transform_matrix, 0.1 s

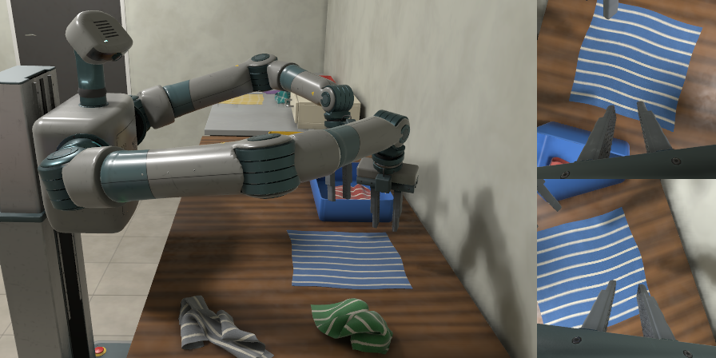R 761 -115 129, 13 21 -97, 89 -45 2, 36. L 673 48 128, 7 -21 -98, -92 -40 2, 36. Base. Camera 449 -1204 676, 2 93 -37, 100 -2 2
right matrix: 0.428 0.894 0.130 0.761 0.869 -0.447 0.213 -0.115 0.249 0.022 -0.968 0.129; gripper: 0.036
left matrix: 0.393 -0.917 0.065 0.673 -0.893 -0.398 -0.210 0.048 0.219 0.024 -0.975 0.128; gripper: 0.036
base: 0.000 0.000 0.000

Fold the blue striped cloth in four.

right matrix: 0.595 0.790 0.147 0.772 0.770 -0.613 0.179 -0.115 0.231 0.007 -0.973 0.120
left matrix: 0.562 -0.826 0.043 0.643 -0.808 -0.559 -0.186 0.048 0.178 0.070 -0.982 0.120
